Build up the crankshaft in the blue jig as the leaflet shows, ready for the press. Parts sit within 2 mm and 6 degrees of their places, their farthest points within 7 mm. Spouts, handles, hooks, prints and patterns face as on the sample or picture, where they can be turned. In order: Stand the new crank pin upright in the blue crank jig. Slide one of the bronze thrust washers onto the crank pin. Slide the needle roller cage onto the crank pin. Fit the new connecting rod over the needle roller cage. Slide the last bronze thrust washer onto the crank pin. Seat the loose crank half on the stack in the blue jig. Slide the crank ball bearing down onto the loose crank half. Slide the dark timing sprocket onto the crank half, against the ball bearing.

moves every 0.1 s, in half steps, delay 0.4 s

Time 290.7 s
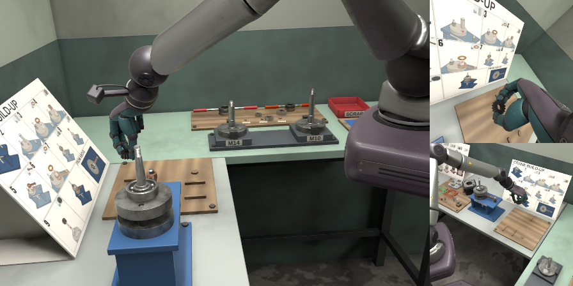C524 R448590452500600501435499576027t515526624i524568625m506569625r490541557l478541552e538492401

R539422386500454500500
R539424384500454500500
R539428384498454500500
R539432386498456500500
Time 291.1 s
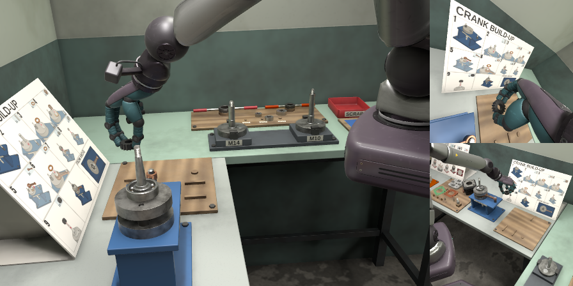C524 R454576433499600501417499555027t515526624i524568625m506569625r490542556l478542551e553478402

R536440390500458500500
R532458402500466500500
R527476419500474500500
R519498447
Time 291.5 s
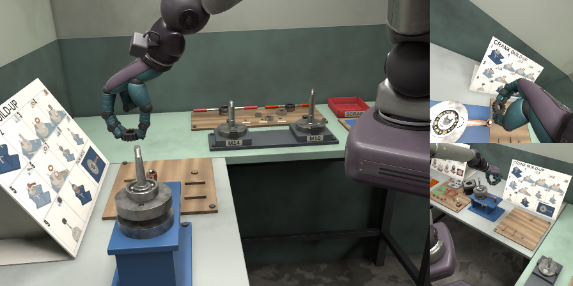C524 R461563413499600501405499531027t515526624i524568625m506569625r490542556l478542551e567469407

R512510473
R504512492
R502508500
hold
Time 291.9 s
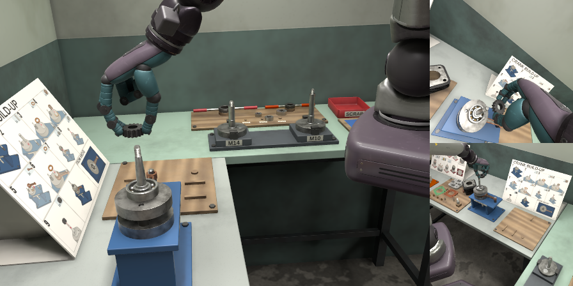C524 R467555396499600500400499509027t515526624i524568625m506569625r490542556l478542551e574465411

hold
hold
R504502500500500498500
R504508500500500496500
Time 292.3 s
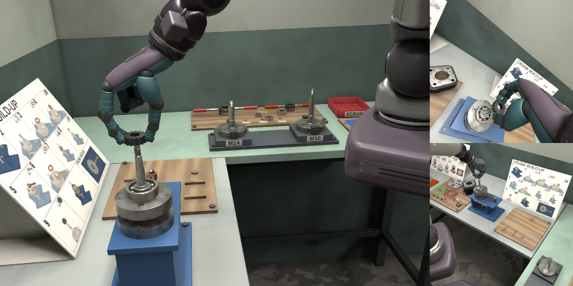C524 R468557392499600500400499507027t515526624i524568625m506569625r490542556l478542551e574466410

R504520500
R502530500e487510481
R502546500e481514475
R502556500e478518473
R504556502
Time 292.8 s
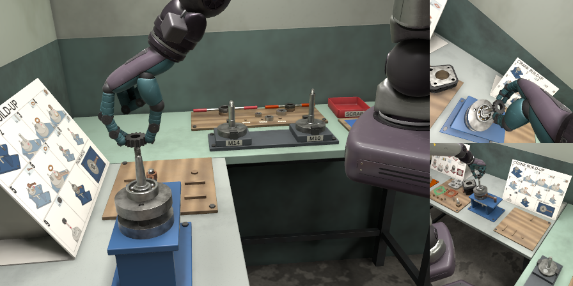C524 R468558392500600500400500507027t515526624i524568625m506569625r490542556l478542551e573466409

R504546502
R504532502
R502520500t501510498i499495499m500495498r500501500
Rt500503500i500498500m500498500r500501500
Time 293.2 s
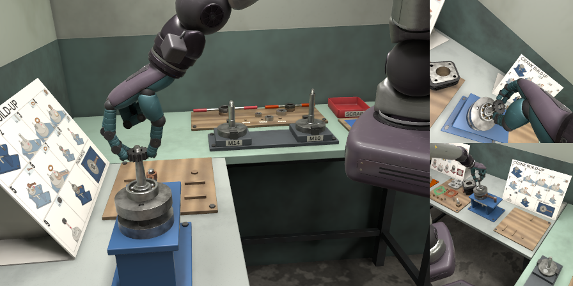C524 R468563392501600500400501507027t515526624i524568625m506568625r490542556l478542551e571468406

Rt500499500i500501500m500501500r500499500
Rt500497500i500503500m500504500r500499500
Ri500503500
hold
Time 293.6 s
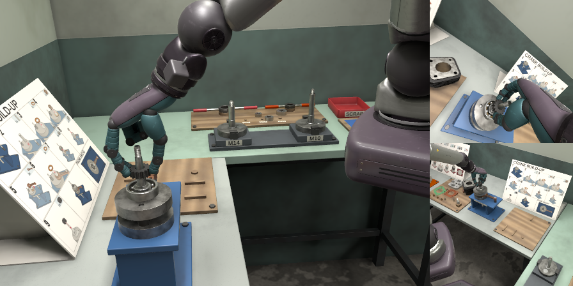C524 R468571392501600500400501507027t515526624i524568625m506568625r490542556l478542551e568470404

Rt500499500r500499502l500499502
Rt500499500i500501500r500499504l500499503
R502496500l501498506
R502488500r500499506l501500504
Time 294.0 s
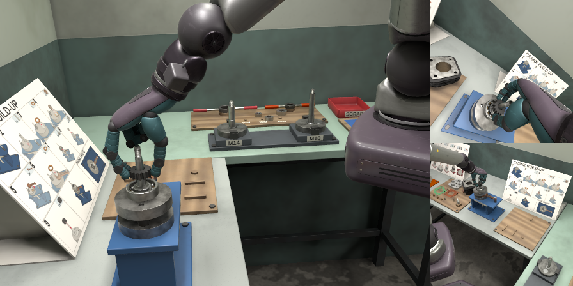C524 R468572392501600500400501507033t515523624i524570625m506572625r490542556l478541551e568470404

R502480502t500505500i500495500m500495500r500499507l501499506
R502474502m500491500
R502474502t500505500i500495500m500496500
R502482500500500502500t500505500i500495500m500495500
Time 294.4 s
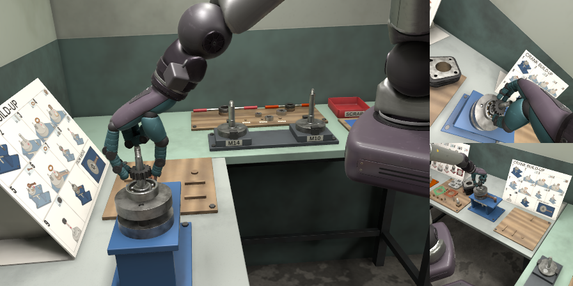C524 R468572392501600500400501507035t515522624i524572625m506572625r490541560l478540555e568470404

R504490502500500504500t500502500i500499500m500499500
R504498502500500506500t500507498i499497499m500496499r500501498l500500498
R504502504498500506500t500502500i500498500m500498500r500501500l500500499
R502506502t500504499i500497499m500498499r500500499
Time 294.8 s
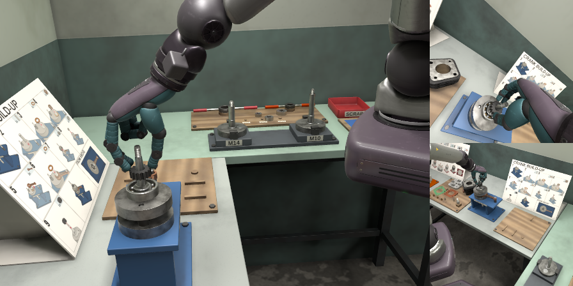C524 R468568392501600500400501507024t515527624i524566625m506566625r490540566l479539560e569469405

R502510502t501507498i500496499m500497499r500500498l501501498
R502514500500500502500t500501500i500499500m500499500r500500501l501500501
R504518500t500504499i500498500m500497500r500500499l500500499
R504524500t501508498i499497499m500496499r500500497l500500498
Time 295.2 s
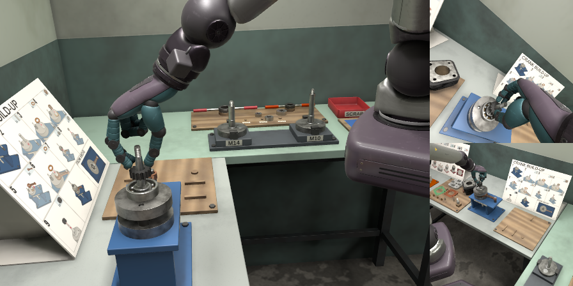C524 R468568392498600500400498507016t515532624i524563625m506563625r490541566l478539559e571468405

R504530502t500495502i500502501m500502501r500500501l500500501
R504538502t500493502
R504544502t500492503i501504502m500506503r500500502l500500502
R506550504t500491503i501506502r500500501l500500501
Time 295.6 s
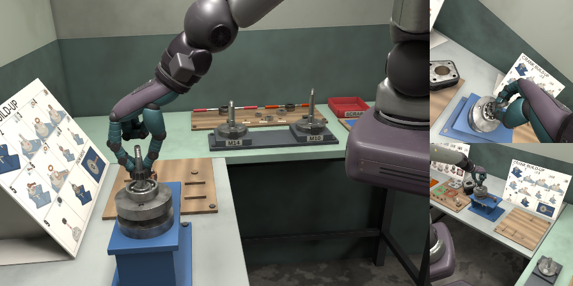C524 R468569392496600499400497507010t515536623i524561625m506560624r490540565l479539558e570469405

R508554504t500491503i501507502m500508504
R508554504t501490502i501508502
R506554502t501488503m500509504
R506552504t501487503i502508502m500509504
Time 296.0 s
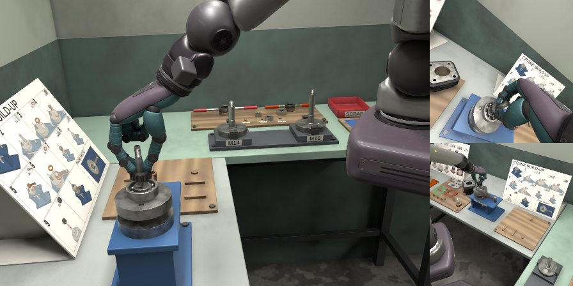C524 R468570392495600499400495507008t515535623i523559624m506558623r490540566l479539559e570469404

Rt501486504i502509503m501510504
Rt501484504m501510504
R504542502t501484503i502509502m501510504
Rt501484503i502509502
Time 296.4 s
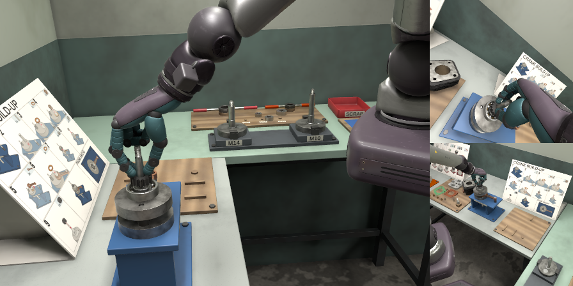C524 R468571392495600498400495507009t515536623i523560624m506560624r490540566l478539560e569470403

R504536502t501477502i502515501m501515503
R504518502t501463500i502528500m500529502
R504496500t502460499i499514499m500532501
R506480500t501461498i498504499m500514499
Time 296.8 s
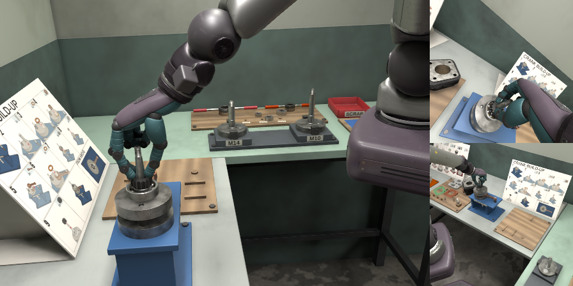C524 R468572392495600498400495507012t515535624i524561625m506562624r490540566l478539560e569470403

R502450502t499501500i498496500m500495499
R504430504t499516501i499496500m500489499
R504414502t499518502i500498500
R510404509t500510500m500496500
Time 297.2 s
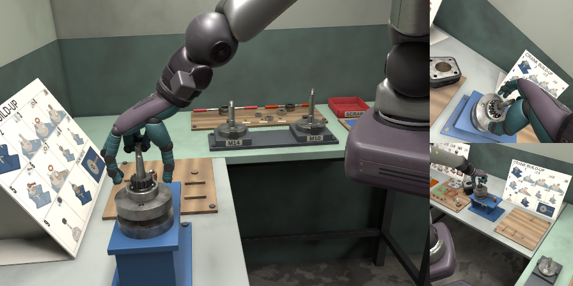C524 R468573392497600500400497507072t517501624i525584626m506590626r490540566l478539560e568471403

R523408519
R542418538t500502500
R559428554
R565444558
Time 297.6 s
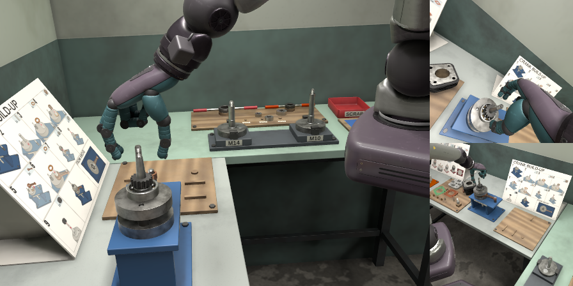C524 R468561392497600499400497507054t515511625i524579626m506580625r490540566l478539560e573467406

R561458554
R546474541
R530484528
R517492515
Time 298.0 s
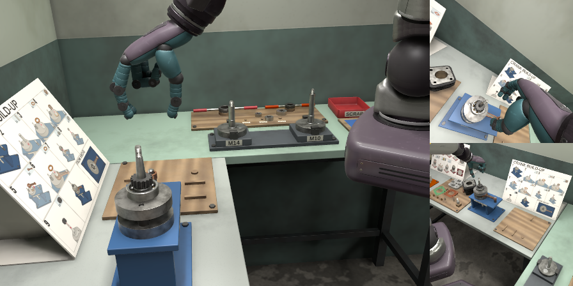C524 R475547398497600499400497507050t515514625i524579626m506579626r490540566l478539560e582462417

hold
hold
hold
hold
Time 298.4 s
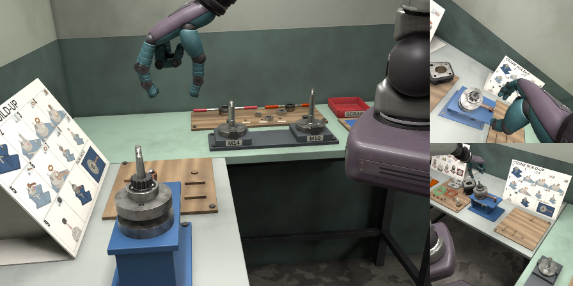C524 R482543405497600499400497507050t515514625i524579626m506579626r490540566l478539560e591458429

hold
hold
hold
hold
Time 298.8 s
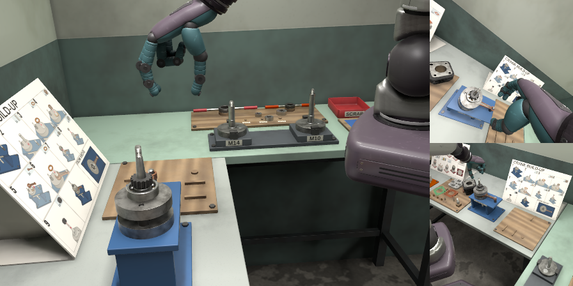C524 R483542406497600499400497507050t515514625i524579626m506579626r490540566l478539560e591458430

hold
hold
hold
hold
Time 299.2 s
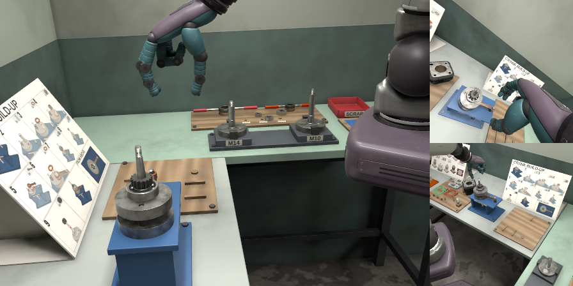C524 R483542406497600499400497507050t515514625i524579626m506579626r490540566l478539560e591458430

done
